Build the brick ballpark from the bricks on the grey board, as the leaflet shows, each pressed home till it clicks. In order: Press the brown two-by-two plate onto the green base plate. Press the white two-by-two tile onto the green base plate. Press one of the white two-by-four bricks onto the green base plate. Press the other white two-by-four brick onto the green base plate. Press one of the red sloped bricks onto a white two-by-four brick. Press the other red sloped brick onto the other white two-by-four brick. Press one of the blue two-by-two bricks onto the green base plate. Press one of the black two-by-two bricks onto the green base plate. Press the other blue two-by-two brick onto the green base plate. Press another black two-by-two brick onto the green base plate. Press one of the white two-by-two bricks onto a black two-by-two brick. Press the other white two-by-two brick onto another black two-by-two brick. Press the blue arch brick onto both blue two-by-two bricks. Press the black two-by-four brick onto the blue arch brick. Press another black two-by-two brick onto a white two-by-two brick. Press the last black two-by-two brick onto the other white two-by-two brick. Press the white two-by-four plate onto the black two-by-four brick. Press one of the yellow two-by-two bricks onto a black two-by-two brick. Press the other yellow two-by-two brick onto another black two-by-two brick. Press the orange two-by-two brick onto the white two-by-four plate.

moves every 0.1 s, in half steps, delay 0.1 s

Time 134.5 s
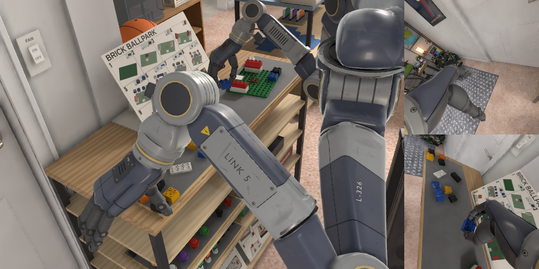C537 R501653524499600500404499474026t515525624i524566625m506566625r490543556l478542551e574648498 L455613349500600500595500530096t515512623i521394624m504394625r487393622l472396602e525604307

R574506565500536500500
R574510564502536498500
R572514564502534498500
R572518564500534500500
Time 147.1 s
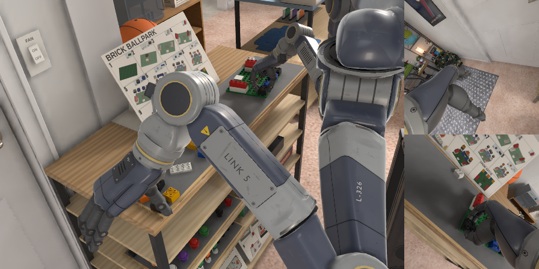C537 R535677548500600500410500543026t515526624i524568625m506567625r490542556l478542551e577652471 L455613349500600500595500530096t515512623i521394624m504394625r487393622l472396602e525604307

R502506502
hold
hold
R502506502
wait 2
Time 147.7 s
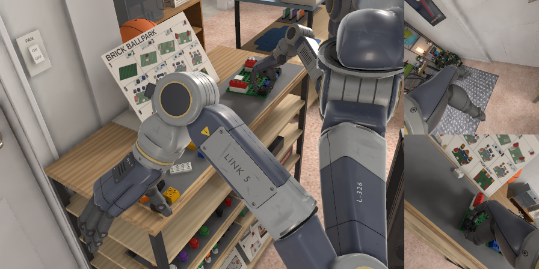C537 R535678548500600501410500543026t515526624i524567625m506567625r490542556l478542551e577652470 L455613348500600500595500530096t515512623i521394624m504394625r487393622l472396602e525604307

R502500502
R502496500
R502496502
R504498501
hold
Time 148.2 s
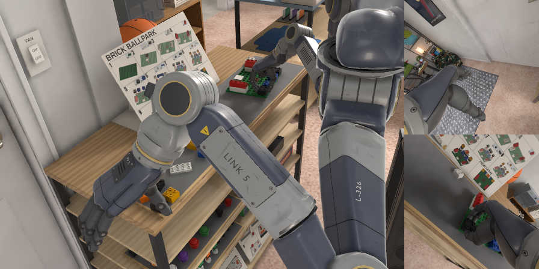C537 R535677549500600500410500543026t515526624i524567625m506567625r490542556l478542551e577652471 L455613349500600500595500530096t515512623i521394624m504394625r487393622l472396602e525604307

R504502499
R502506500
R502508502
hold
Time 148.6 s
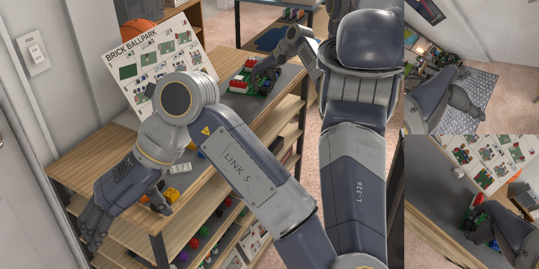C537 R535678548500600500410500543026t515526624i524567625m506567625r490542556l478542551e577652470 L455613349499600500595500530096t515512623i521394624m504394625r487393622l472396602e525604307

hold
R502510500498498500500
R502514500
R502520502
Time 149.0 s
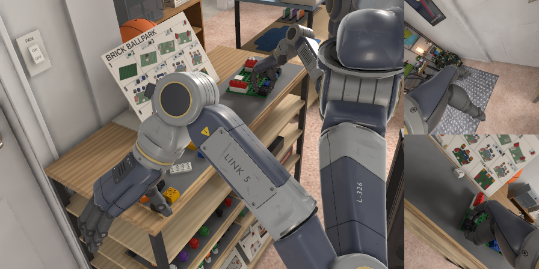C537 R535679548500600500410500543026t515526624i524567625m506567625r490542556l478542551e577652470 L455613348500600500595500530096t515512623i521394624m504394625r487393622l472396602e525604307

R502524502
hold
R502520500
hold
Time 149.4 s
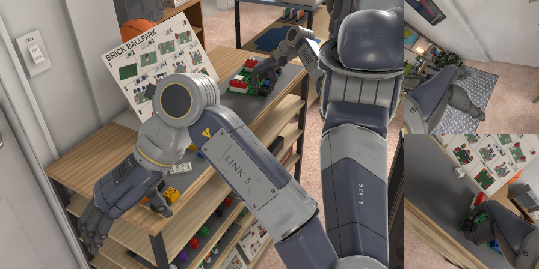C537 R535679548499600501410499543026t515526624i524567625m506567624r490542556l478542551e577652470 L455613348499600500595500531096t515512623i521394624m504394625r487393622l472396602e525604307

hold
R502510500t502518495i499492498m500492498r500501500
R502500500t500506499i500497500m500497500r500501500
R502500500t500499500i500501500m500501500r500499500
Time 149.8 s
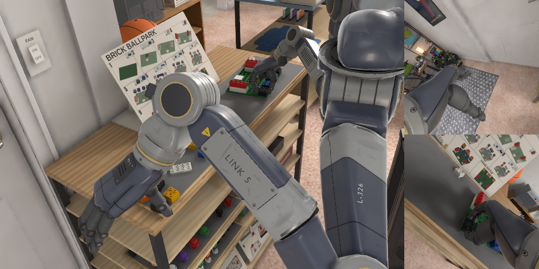C537 R535679548500600500410500543027t515526624i524567625m506567625r490543556l478542551e577652470 L455613348499600500595500530096t515512623i521394624m504394625r487393622l472396602e525604307

Rt500498500i500502500m500502500r500499500
Rt500497500i500503500m500503500
Rt500497500i500504500m500504500
Rt500491500i500511500m500509500r500500503l500498504
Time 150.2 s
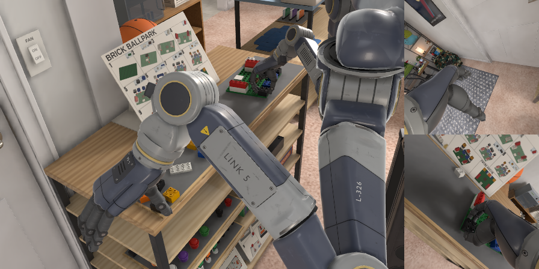C537 R535679548500600500409500543033t515523624i524570625m506570625r490542556l478542551e577652470 L455613349500600500595500530096t515512623i521394624m504394625r487393622l472396602e525604307

R502500502i500511500m500508500r500499504l500499503
R502496502t500498500i500503500m500503500r500497504l501498505
R502474502t500495500i500504500m500507500r500499506l501500503
R502452502t500495500l500500503
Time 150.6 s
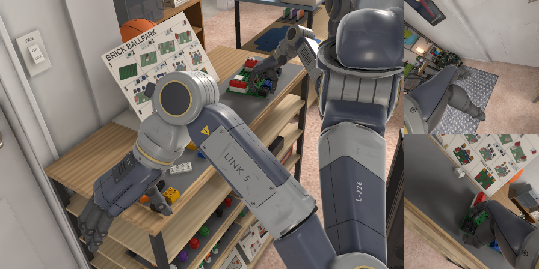C537 R535678548500600500410500543047t515516624i524579625m506577625r490540561l478540555e577652470 L455613349500600500595500530096t515512623i521394624m504394625r487393622l472396602e525604307

R503444503m500505500l500500502
R502448510500502500500r500500502l500500502
R498460537e509496557
R496472566500502500500l501500501e512492581
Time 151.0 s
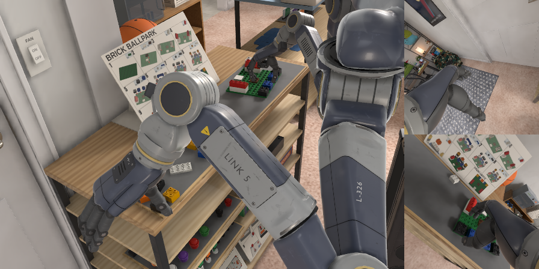C537 R535667550500600500410500543057t515511624i524582625m506583625r490540565l478540558e577652476 L455613348500600500595500530096t515512623i521394624m504394625r487393622l472396602e525604307

R497482589500504500500e510486592
R493488598
R494492602500502502500l500499501
R494494600500504502500
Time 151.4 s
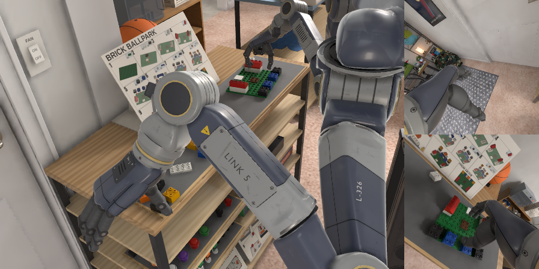C537 R534663570500600500411500545057t515511624i524582625m506583625r490540566l479540559e580649495 L455613349500600500595500530096t515512623i521394624m504394625r487393622l472396602e525604307

R494498600
R494500600
R494504600502504500500
R493508598
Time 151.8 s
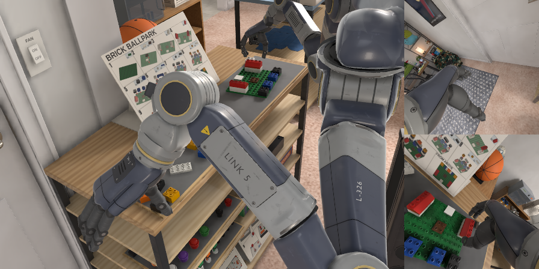C537 R532663592500600499411500547057t515511624i524582625m506583625r490540566l478539560e579641513 L455613349499600500595500530096t515512623i521394624m504394625r487393622l472396602e525604307

R494512592
R496516581502502502500
R497524560
R498532537
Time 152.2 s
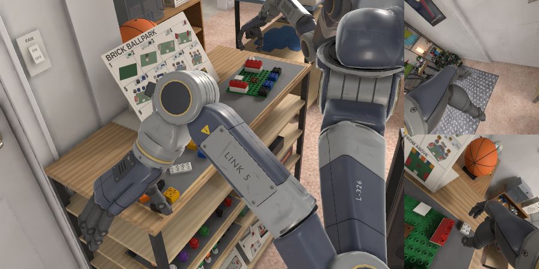C537 R530666611500600499412500548057t515511624i524582625m506583625r490540566l478539560e575630528 L455613349499600500595500530096t515512623i521394624m504394625r487393622l472396602e525604307

R500534516
R500528502
R502514498
R502504498
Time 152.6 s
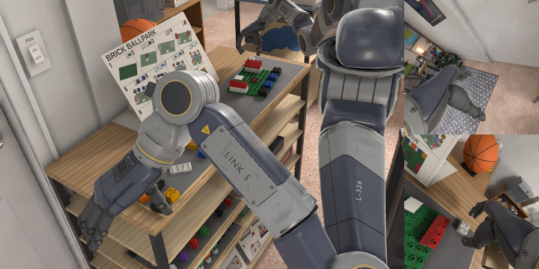C537 R530673615500600499412500548057t515511624i524582625m506583625r490540566l478539560e574626531 L455613349499600500595500530096t515512623i521394624m504394625r487393622l472396602e525604307

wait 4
R502500498
hold
R502498498
hold
hold
R502510498t500505500i500496500m500496500
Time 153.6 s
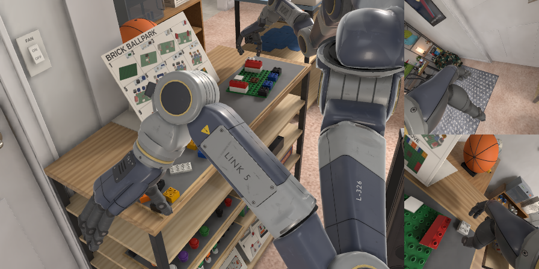C537 R530673614500600500413500548057t515511624i524582625m506583625r490540566l478539560e574627531 L455613349499600500595500530096t515512623i521394624m504394625r487393622l472396602e525604307

R502522498500502498500i500495500m500495500
R502528498t500505500i500495500m500495500
R502528498500500500500t500504500i500495500m500495500
R502522498t500504500i500495500m500495500
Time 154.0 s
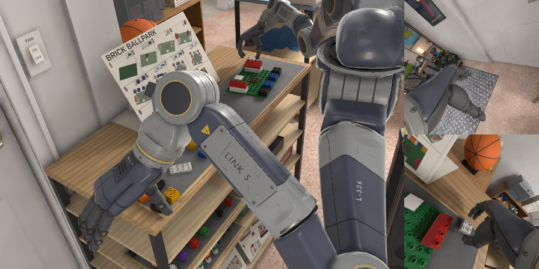C537 R530677614501600500413501549048t515515624i524578625m506578625r490540566l478539560e573627530 L455613349499600500595500530096t515512623i521394624m504394625r487393622l472396602e525604307

R500512500t500504500i500495500m500495500
R500506500t500504500i500495500m500496500
Rt500504500i500495500m500496500
Rt500504500i500495500m500496500
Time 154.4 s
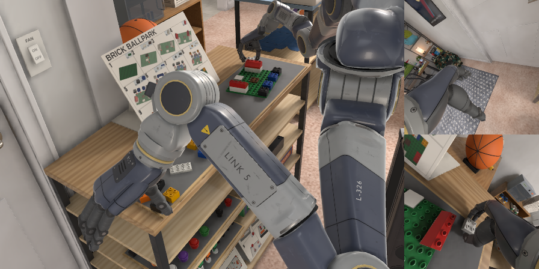C537 R530681614500600500413501549038t515520624i524572625m506572625r490540566l478539560e573627530 L455613349499600500595500530096t515512623i521394624m504394625r487393622l472396602e525604307

Rt500504500i500495500m500496500
Rt500504500i500495500m500496500
Rt500499500i500499500m500496500
Rt500502500i500498500m500499500
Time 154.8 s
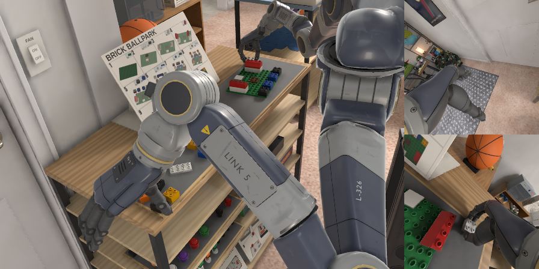C537 R530681614500600500413500549030t515523625i524566626m506568625r490540566l478539560e573627530 L455613349499600500595500530096t515512623i521394624m504394625r487393622l472396602e525604307

Rt501511498i499495499m500497499r500500499l500500499
Rt502521494i498490497m500493497r500500497l501500497
Rt502526492i498488496m500490496
R502494498r500500497l501501497
R502470498i498486496m499488496r500500497l501501497
